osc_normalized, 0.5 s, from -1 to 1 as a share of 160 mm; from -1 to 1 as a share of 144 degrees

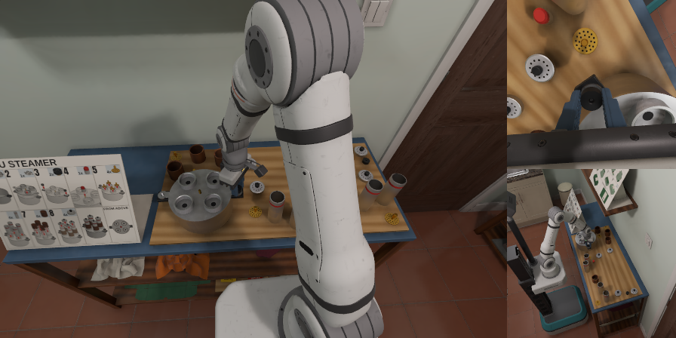R 451 149 122, 0 0 -100, -83 55 0, 26. Base. Camera 0 143 753, 64 -6 -77, -10 -100 0

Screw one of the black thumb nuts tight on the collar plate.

[0.000, 0.000, 0.000, 0.000, 0.000, -0.035, 0.74, 0.000, 0.000, 0.000]
